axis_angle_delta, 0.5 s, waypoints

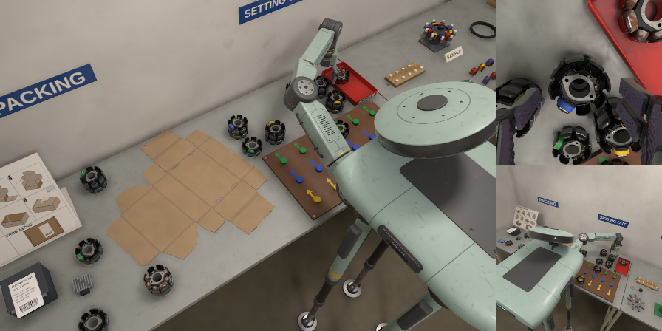R 770 -321 87, 0 0 -100, -65 -76 0, 93. Base. Camera -113 639 1225, 48 -32 -82, -55 -83 0

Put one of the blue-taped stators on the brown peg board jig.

position: -0.1 -0.1 -3.4; rotation: 0.33 -0.69 0.64 0.3
base: 0.0 0.0 0.0
